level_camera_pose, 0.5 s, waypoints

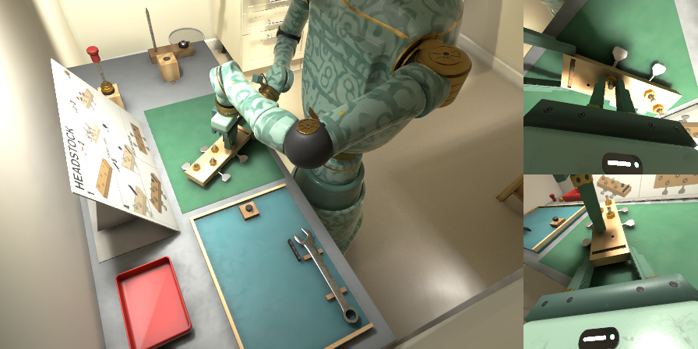R -21 726 726, -52 34 -78, -83 0 55, 63. L -56 698 651, -1 100 -1, -43 -1 -90, 19. Base. Camera 751, 4 79 61, 100 -5 0
R495681431448534422417500555063 L486675413499600499457499410019 B500500500

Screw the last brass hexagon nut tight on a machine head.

R495682432449534421416500555053 L486675413499600500445499416000
